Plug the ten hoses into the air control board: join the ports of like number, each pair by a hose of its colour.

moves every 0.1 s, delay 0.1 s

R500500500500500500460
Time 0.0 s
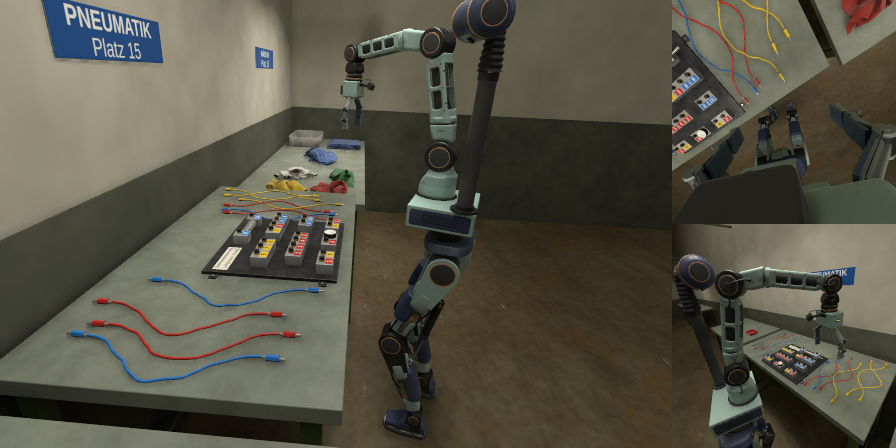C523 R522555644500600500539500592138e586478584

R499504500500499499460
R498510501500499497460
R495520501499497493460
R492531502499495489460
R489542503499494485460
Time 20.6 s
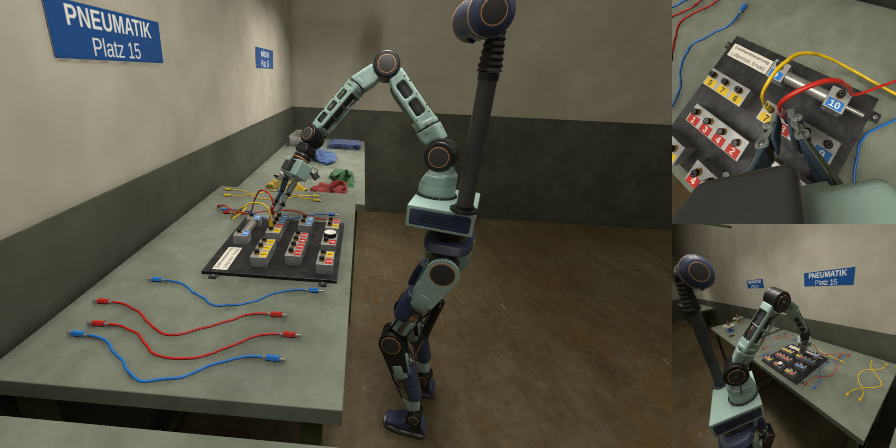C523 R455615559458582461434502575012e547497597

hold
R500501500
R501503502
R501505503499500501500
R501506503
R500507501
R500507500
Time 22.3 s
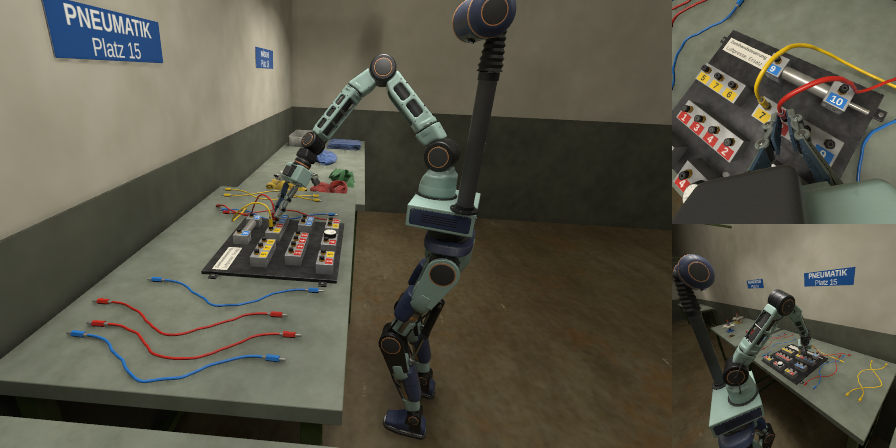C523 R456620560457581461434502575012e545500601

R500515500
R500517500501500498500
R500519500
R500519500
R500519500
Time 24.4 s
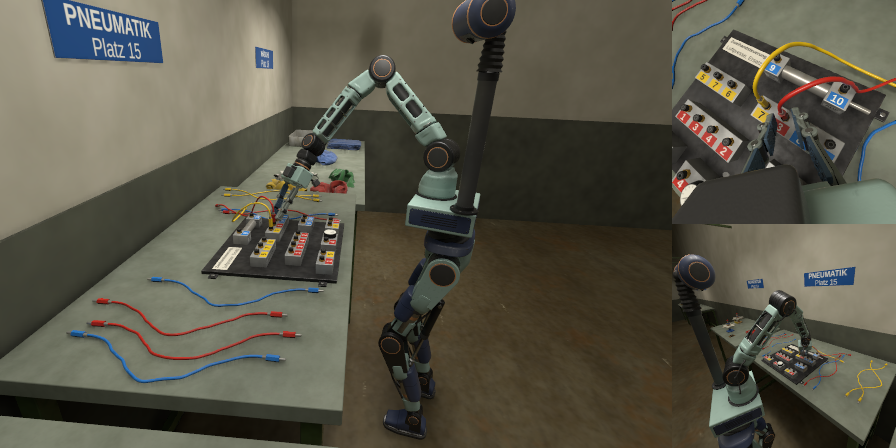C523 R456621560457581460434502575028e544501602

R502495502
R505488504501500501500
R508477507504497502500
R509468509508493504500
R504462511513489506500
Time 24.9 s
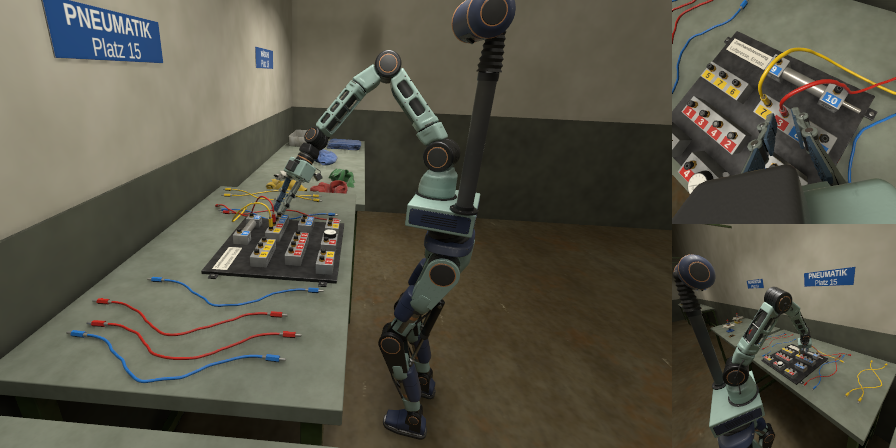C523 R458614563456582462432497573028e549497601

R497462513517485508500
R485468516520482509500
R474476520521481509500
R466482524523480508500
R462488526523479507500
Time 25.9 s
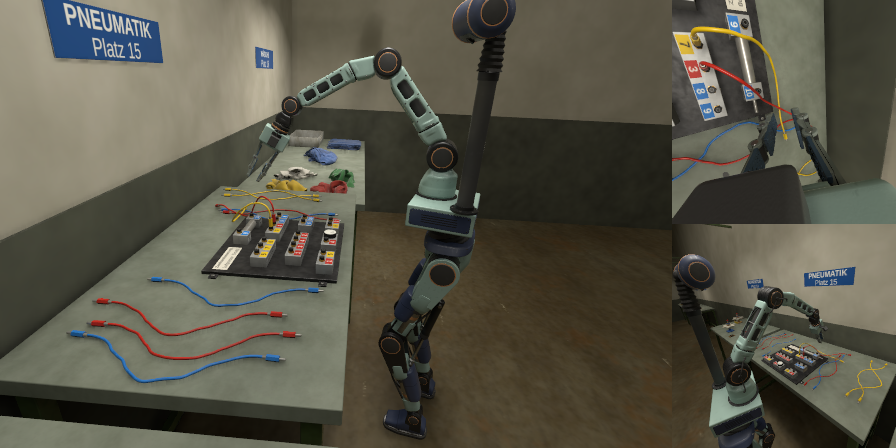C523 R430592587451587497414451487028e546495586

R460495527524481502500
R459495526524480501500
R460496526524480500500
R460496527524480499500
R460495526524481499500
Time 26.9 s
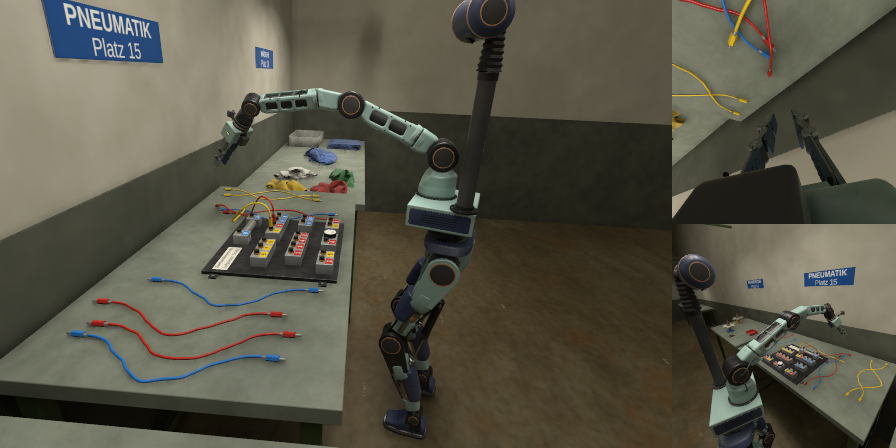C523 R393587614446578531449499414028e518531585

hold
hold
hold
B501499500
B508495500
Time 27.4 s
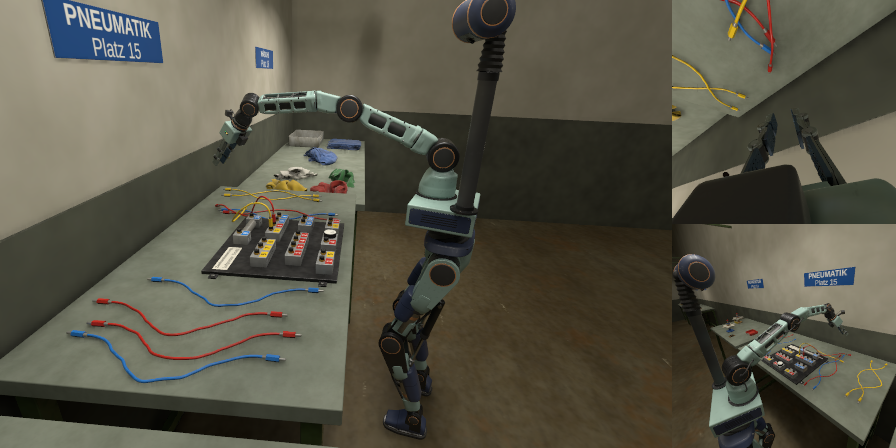C523 R392587614446578532449500414028e517532585

B519489500
B525485500
B522487500
hold
hold
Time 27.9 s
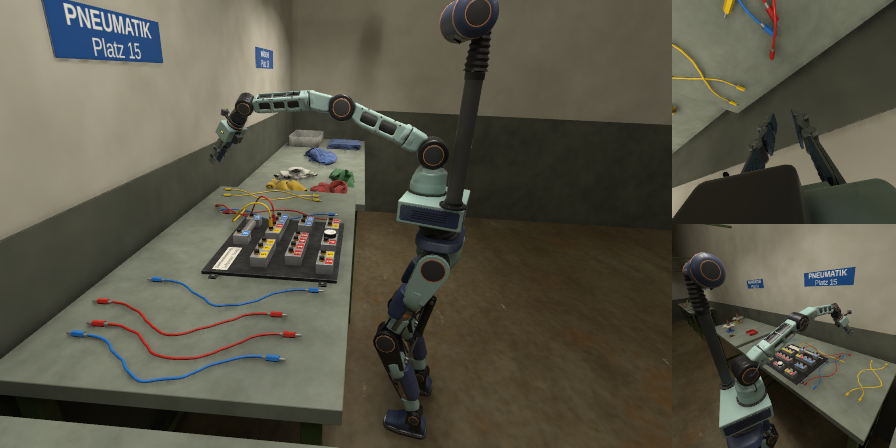C523 R385587624446578531449500414028e510532594

hold
hold
hold
hold
R500501500
R500506500
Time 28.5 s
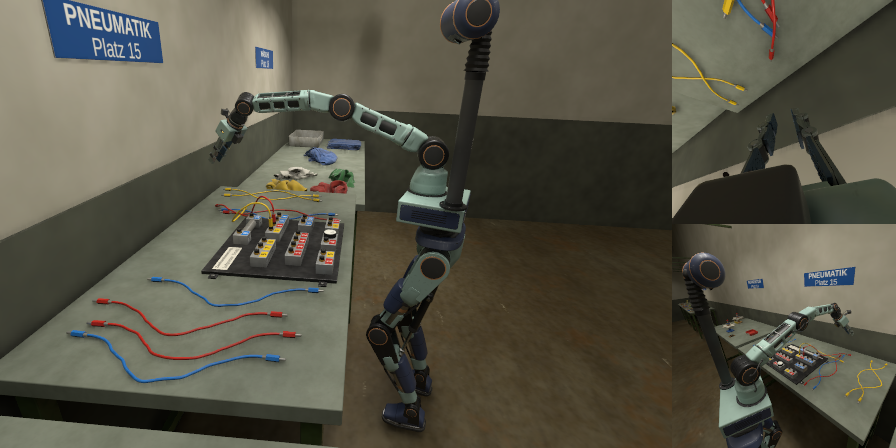C523 R386587623446578532449500414028e511532594

R500514500
R500527500
R500538500
R500548500
R500552501
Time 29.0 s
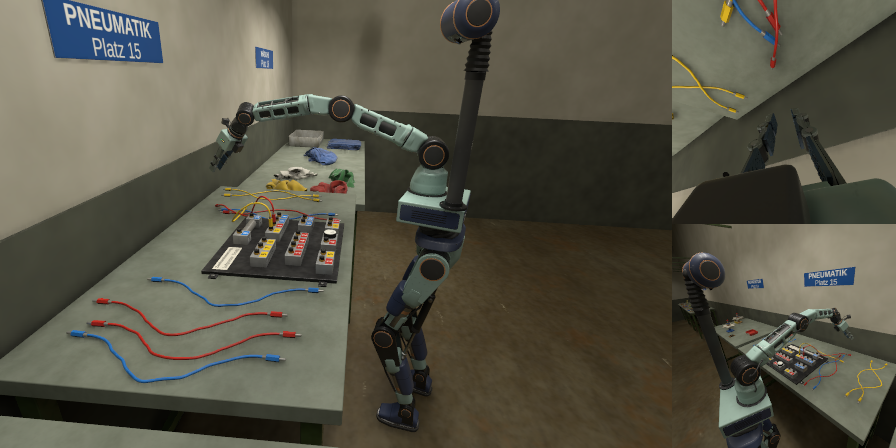C523 R385601623446578532449500414028e510535594

R501551501
R501543500
R500531500
R500522500
R500513500
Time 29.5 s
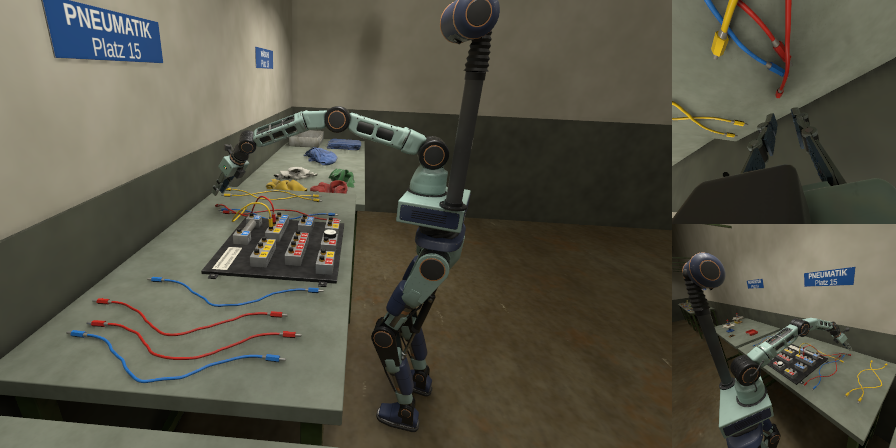C523 R386622623446578532449500414028e507543594

R500507500
R500502500
hold
hold
R498504502500500501500
R496508504501500501500
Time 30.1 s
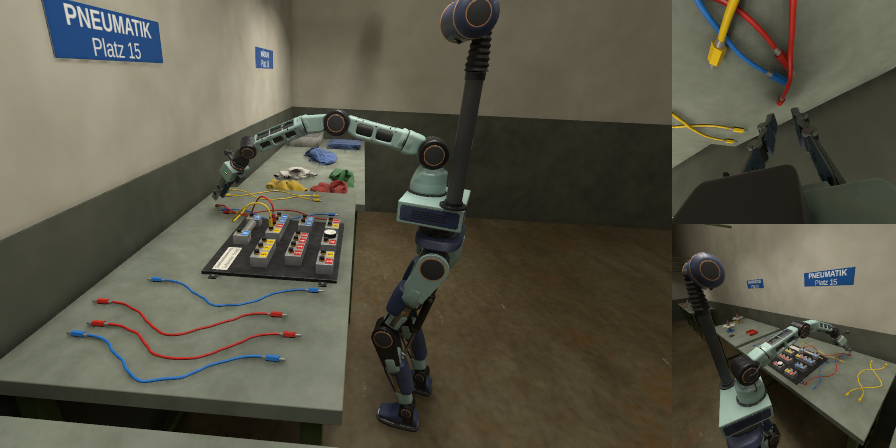C523 R385626623446578532449500414028e506546594

R494513507501499502500
R492515507501498502500
R496515504
R500514500
R501509498500500501500
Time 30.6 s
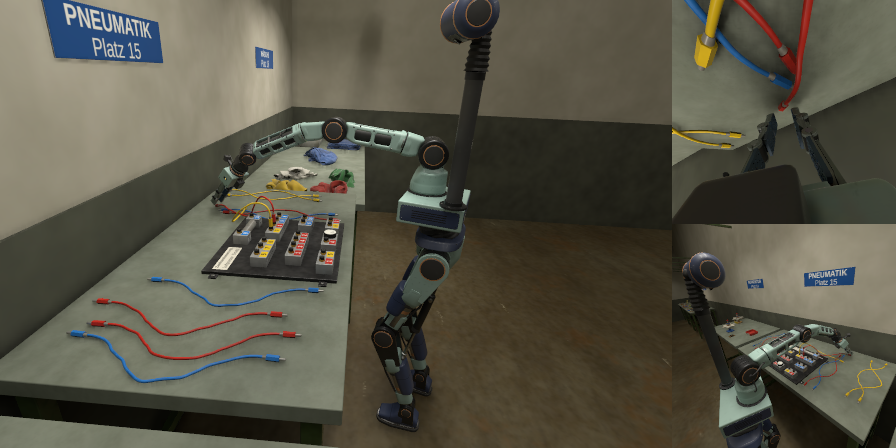C523 R383633626444576532451500413028e505552595

R501506499
R501503499
hold
hold
hold
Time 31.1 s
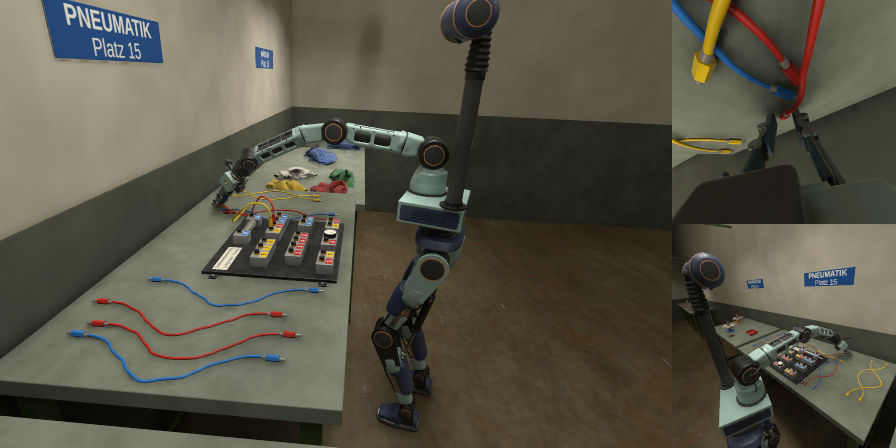C523 R383636625443576532451500413028e505553594

R500500500500500500472
hold
hold
hold
hold
hold
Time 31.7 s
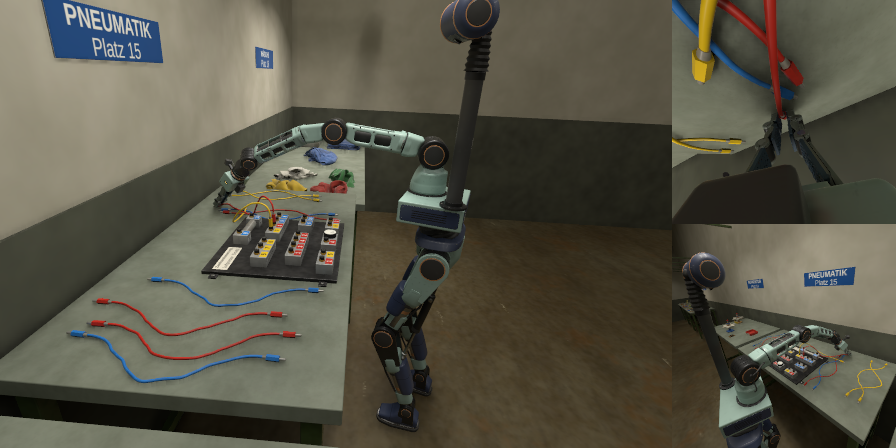C523 R383636625443576532451500413011e505553594

hold
hold
hold
hold
R500493500
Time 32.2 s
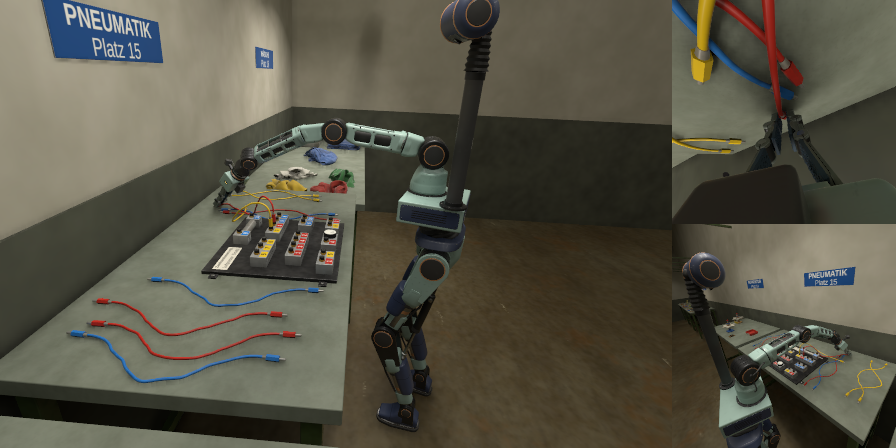C523 R383636625443576532451500413010e505553594

R501484499499501500500
R504473495496503500500
R510466490493504499500
R517460483490506499500
R524457475487508498500
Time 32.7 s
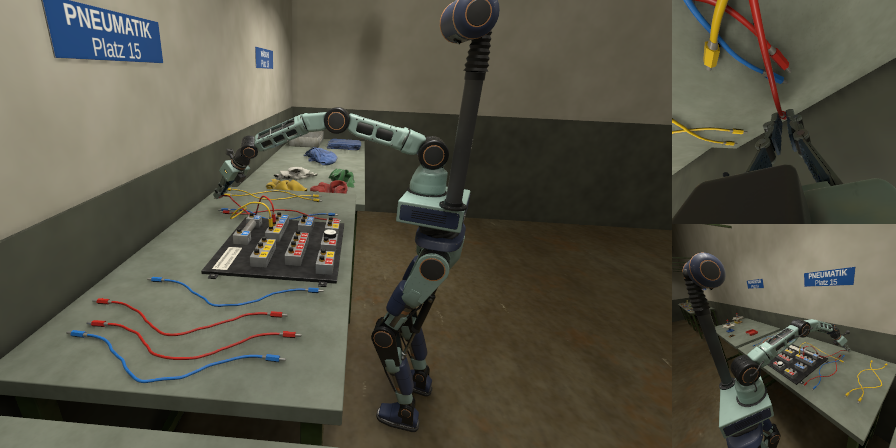C523 R387621621445579528445491417010e509538594

R530459468485509498500
R533461463484510497500
R534464462485510496500
R534464461485510496500
R536467461485510496500
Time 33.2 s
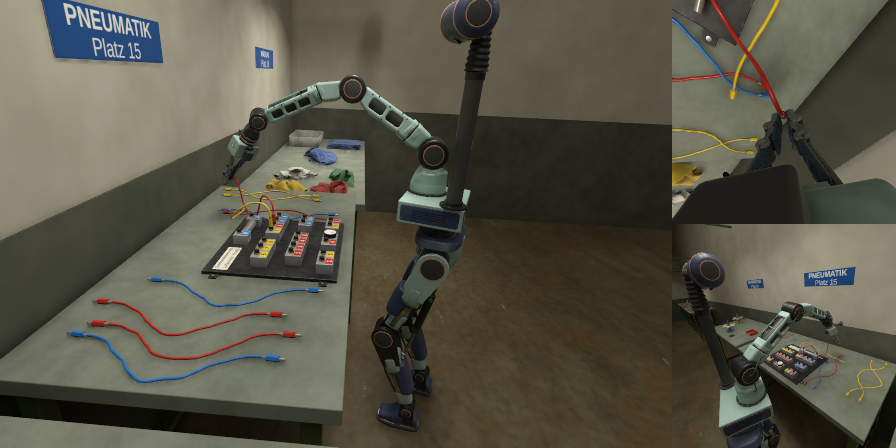C523 R402602603450585516432473431010e519517593

R536471460485510496500
R538479458485511495500
R540486455485511494500
R541494454486511494500
R542498452486511494500e523480488
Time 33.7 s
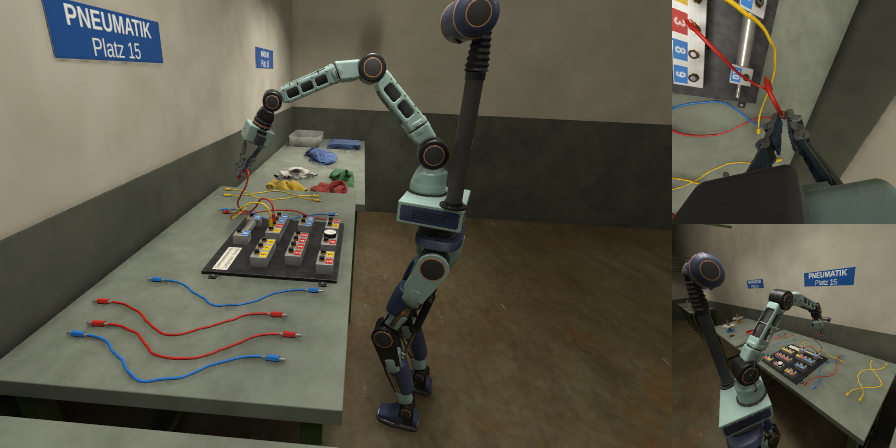C523 R425589578458591499418462458010e536497588

R542500453486511494500
R542500453487511493500
R543501452487511493500
R542500453487510493500
R542500454487510492500
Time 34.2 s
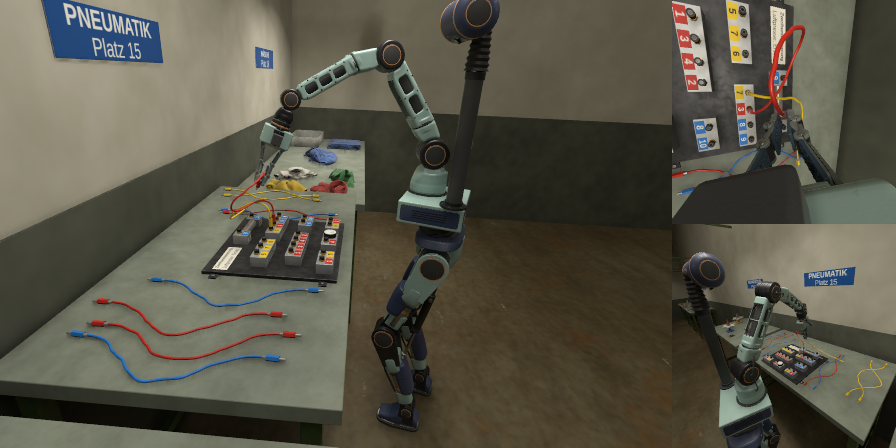C523 R447589551466593484408464486010e548488582

R542500454487511492500
R542499453488511491500
R542499454488511491500
R537503460488511491500
R531510465488510491500
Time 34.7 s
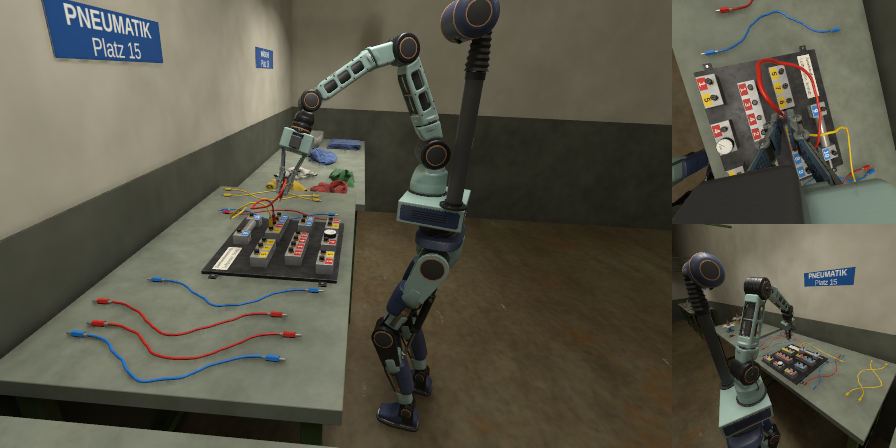C523 R469589526474591469404478514010e558484579

R522523476489510490500
R513535485490509490500
R505542494491507492500
R501542499493506494500e471516506
R500532501496504497500
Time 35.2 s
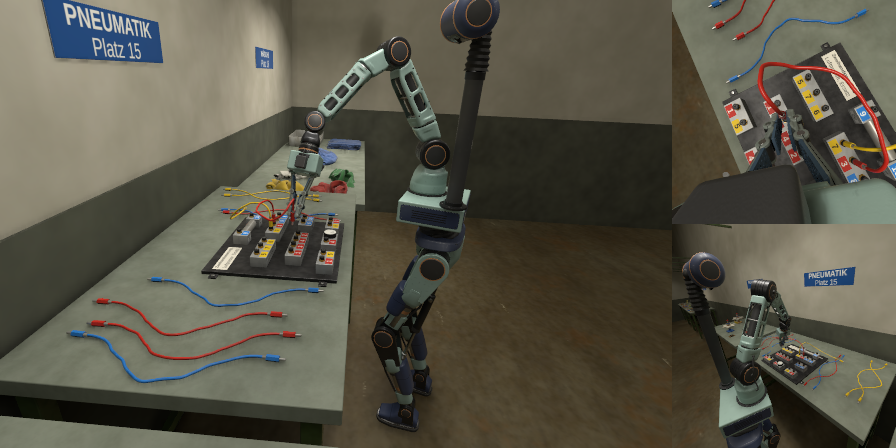C523 R476605518482588457405495530010e550488581

R500522501
R500513501500501500500
R500507500
R500503500
hold
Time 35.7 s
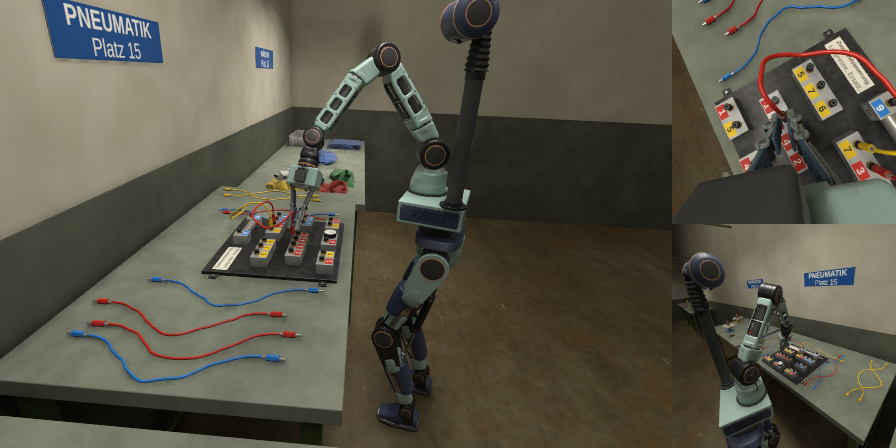C523 R476615518482588455406498533010e542492582

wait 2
R501502501499500499500
R502504502498500498500
R501506501
R500507500
R500507500
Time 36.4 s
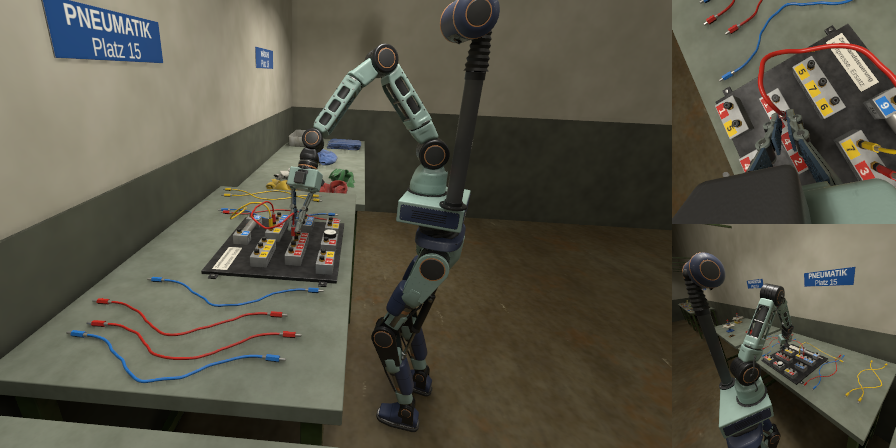C523 R476616519484587454406500533010e540493584

R501507500
R500506500
R500505500
R500505500
R500505500
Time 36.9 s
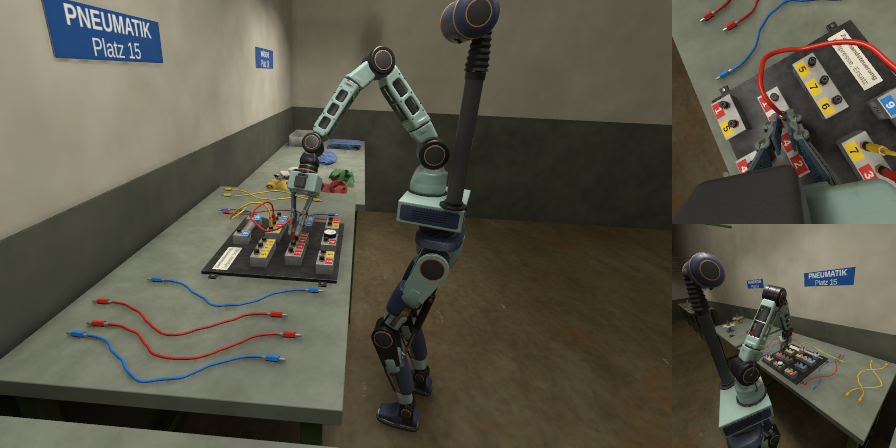C523 R476619519483587454406500533010e538495584

R500505500
hold
hold
hold
R500509499501499500500
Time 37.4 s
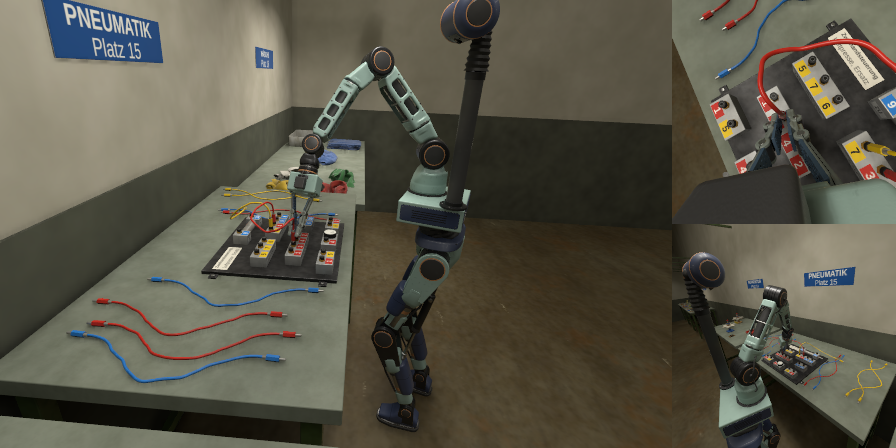C523 R476620519483587453406500533010e538496584

R500515499502499499500
R500518499502500499500
R500520499
R500519499
R500520499
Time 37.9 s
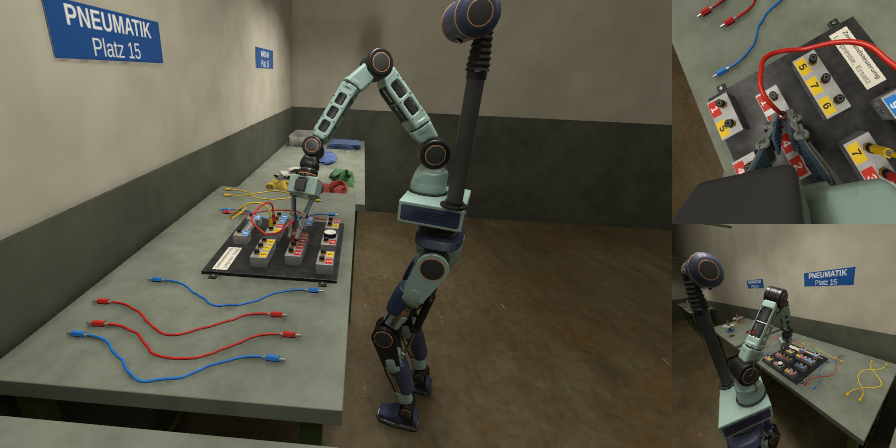C523 R476622519483587454405499533010e536497584

R500521499
R500520499
R500513500502500498500
R500504500501500499500
R500500500500500499500
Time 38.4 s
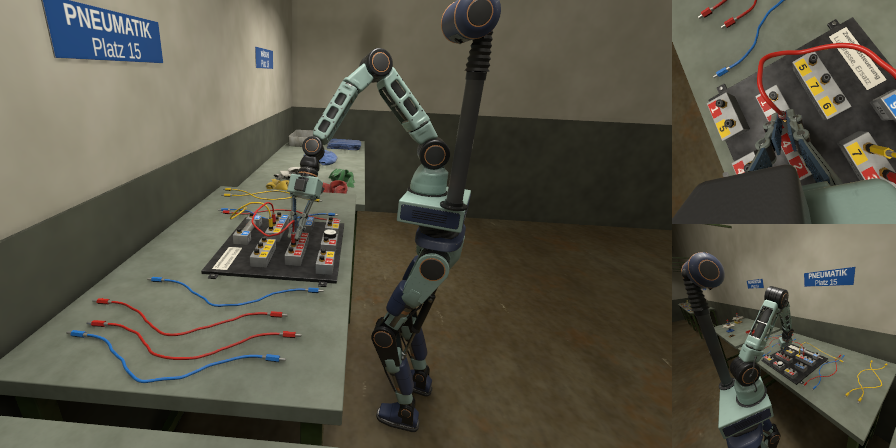C523 R476622519483587453405499532010e536497586

R500498500
R500497500
hold
hold
hold
R500497500499500500517
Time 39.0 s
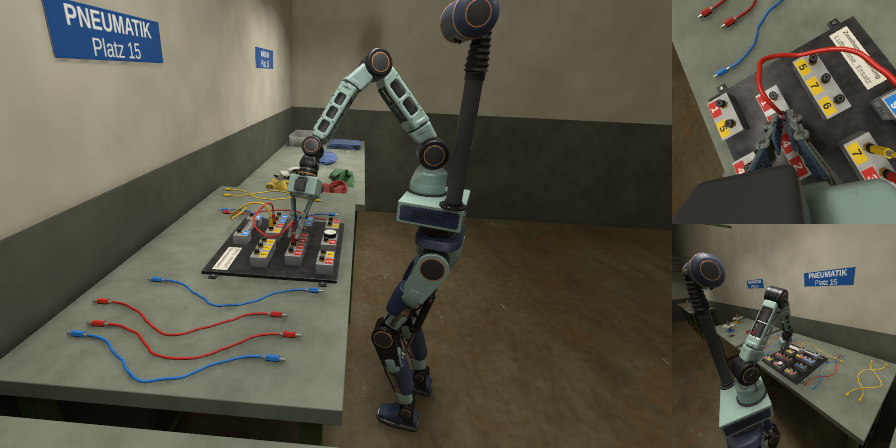C523 R476622519484587453405500533010e537496585

hold
hold
hold
hold
hold
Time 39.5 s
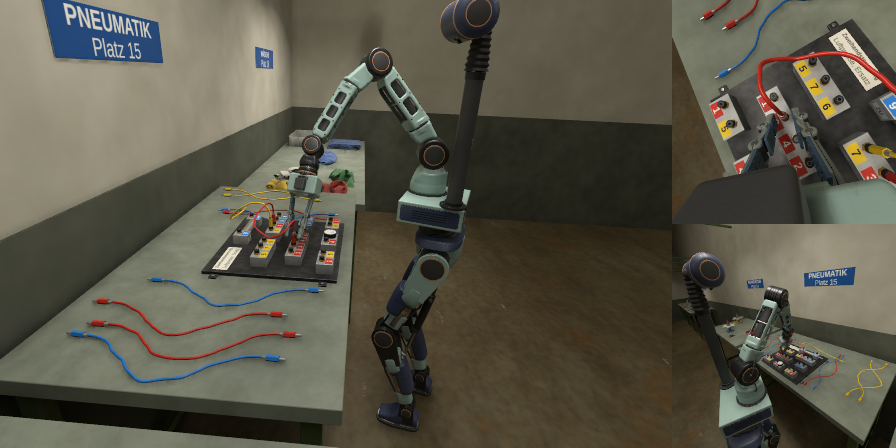C523 R476621519483587453405500533028e537496586

hold
hold
R501495504
R503486508
R504474513
R506464518501500500500
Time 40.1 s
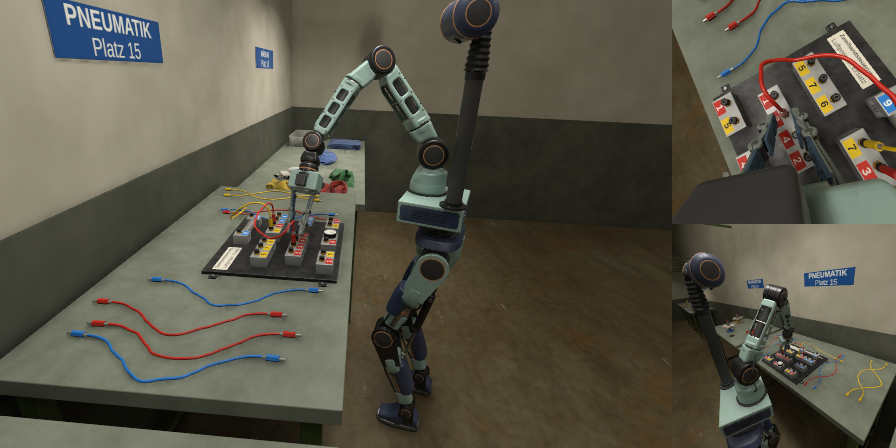C523 R477615522483587453405500533028e542492587

R506454520503499500500
R504449520506498500500
R497453522509498501500
R489463524512497501500
R478475531515495501500
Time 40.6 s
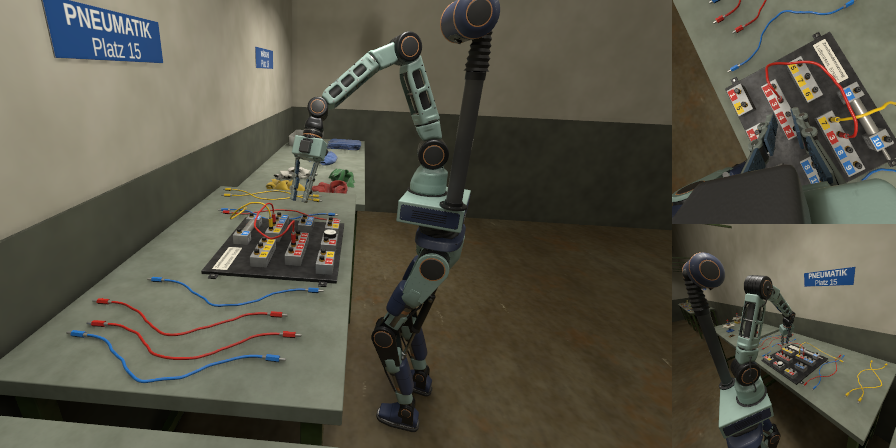C523 R477590534483592464405494529028e561482584

R468486538517495501500
R462496544517495500500
R459501547517495500500
R459503547517495501500
R460504547517495501500
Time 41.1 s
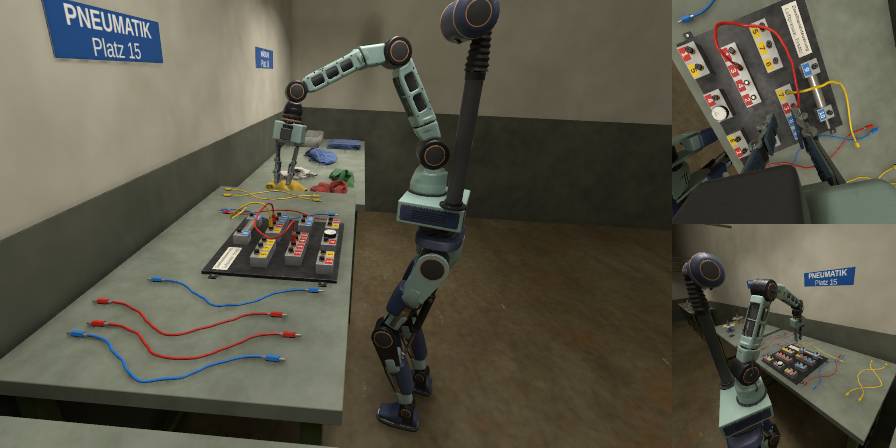C523 R458587558486599493402487517028e548488583

R459505547517495500500
R458507548518494500500
R459507548518494500500
R460507546517495499500
R461510544517495499500
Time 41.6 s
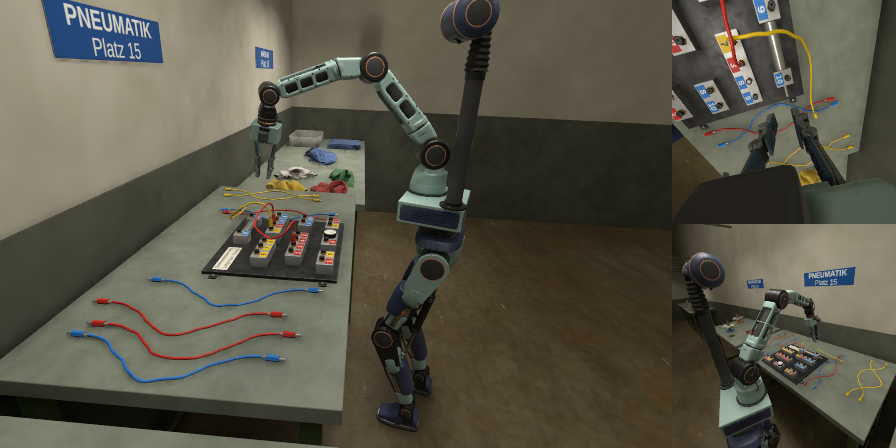C523 R439589582488597520401487504028e534499582

R462517543517495499500
R465526539517495499500
R468534535517495498500
R471543531517494498500
R475547527516495498500
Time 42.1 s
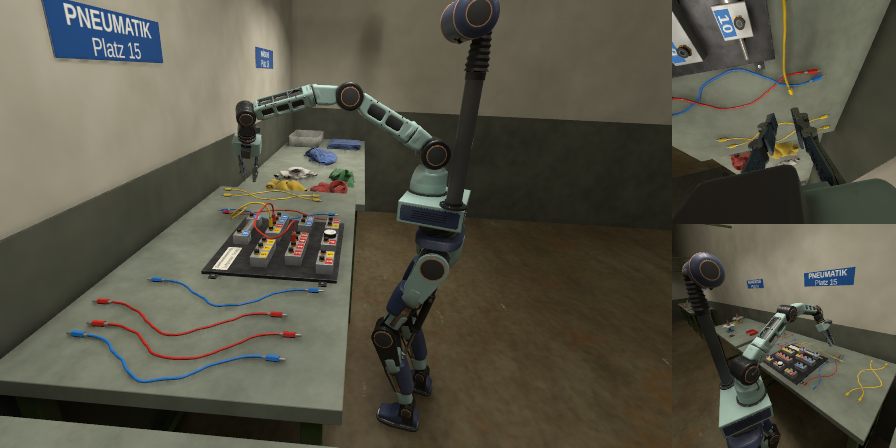C523 R420604606490586550401494491028e513527578

R480547522514496498500
R484543516511496498500
R490534509508497499500
R495526505505498500500
R497515501
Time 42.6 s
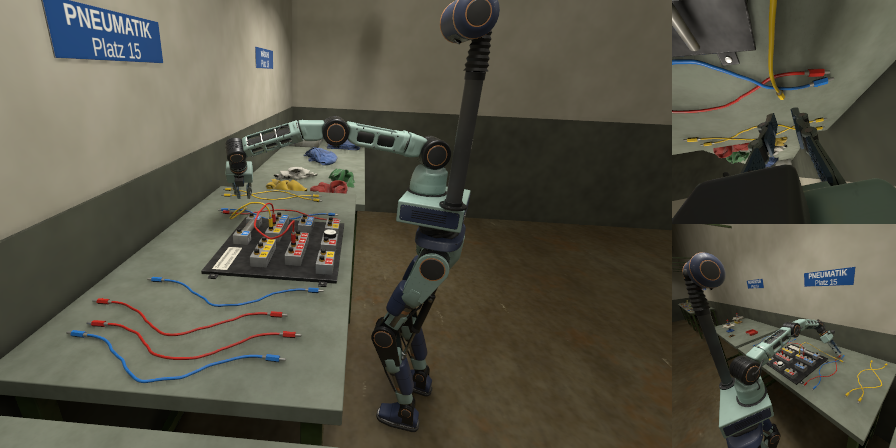C523 R413623614491576564401500485028e505550575

R499509500
hold
hold
hold
hold
R500504504
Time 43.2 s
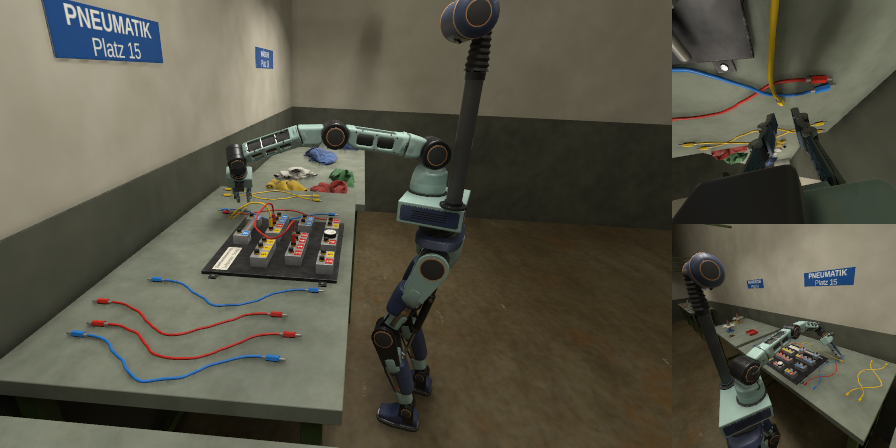C523 R412627614490576565401500485028e505553575

R499508508500499500500
R499513512500498499500
R499515513500497499500
R500516509
R500514502
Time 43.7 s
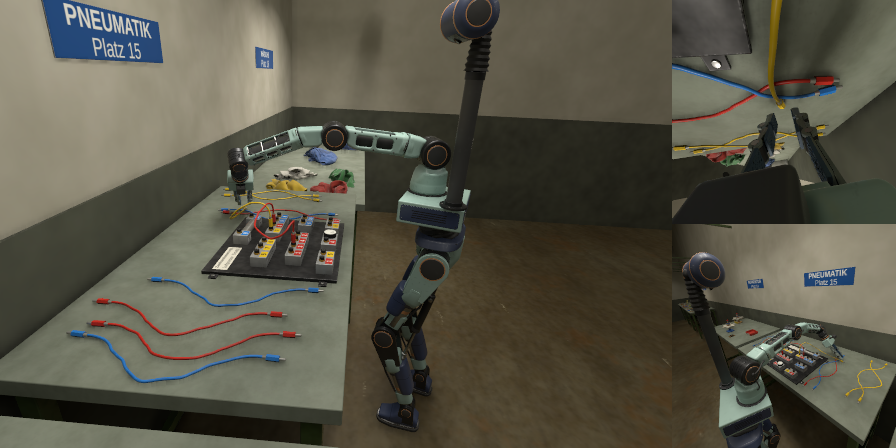C523 R412632619489576564402501482028e504554577

R500511498
R500506498
R500503499
R500501499
hold
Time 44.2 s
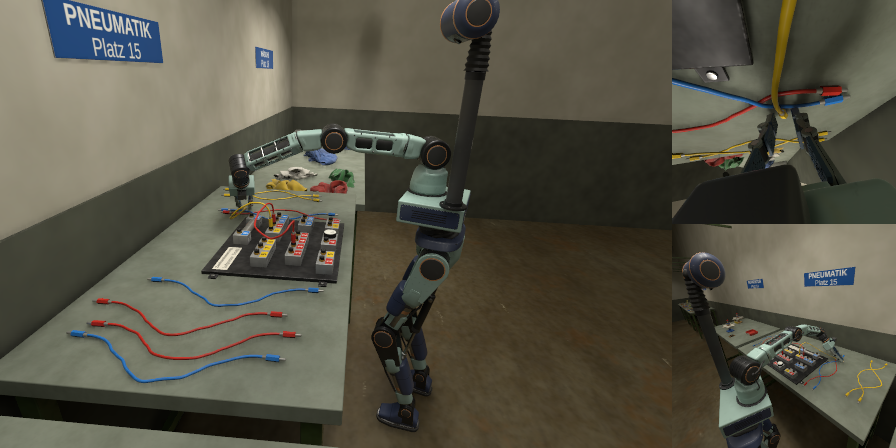C523 R412636619488576564402501482028e504557577

hold
R500500500499500500472
hold
hold
hold
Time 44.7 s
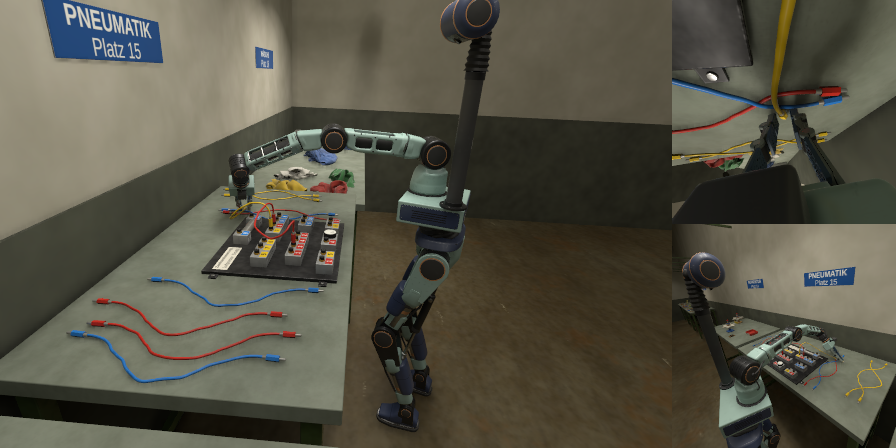C523 R412637619488576564402500481013e504557578

hold
hold
hold
hold
hold
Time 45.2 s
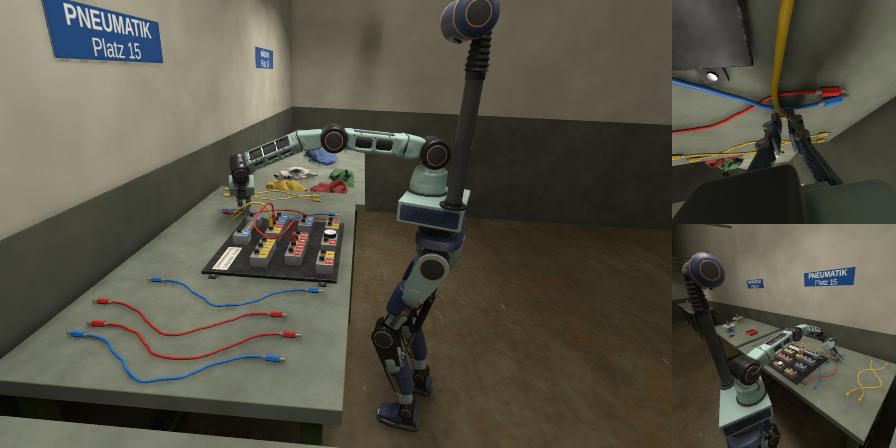C523 R412637619488576564402501481012e504557578

hold
R500493500
R500485500499500501500
R502473497496501502500
R504463493493503503500
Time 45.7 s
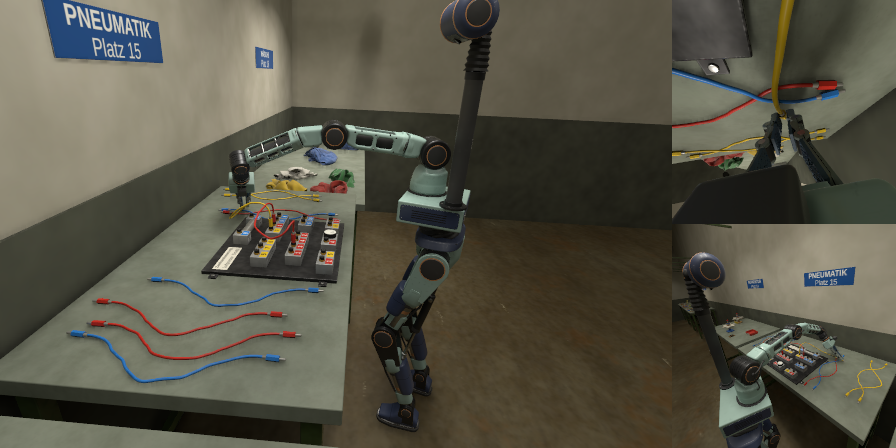C523 R412632619488577563402499482012e504553578

R506454487489505505500
R508449481486506506500
R510449476485506505500
R512450471485507505500
R513455469484507505500
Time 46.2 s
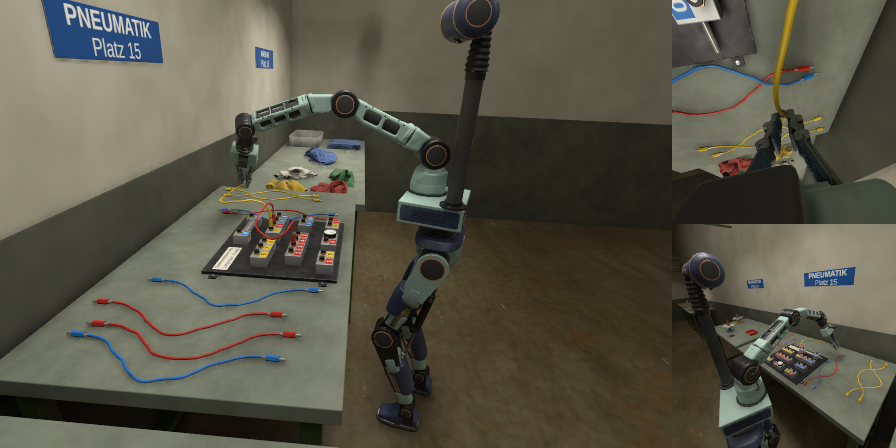C523 R416606609484588545401486492012e512528581

R514459465483507505500
R516470460483507504500
R518480455484508503500
R519490449483508503500
R521497445482508503500
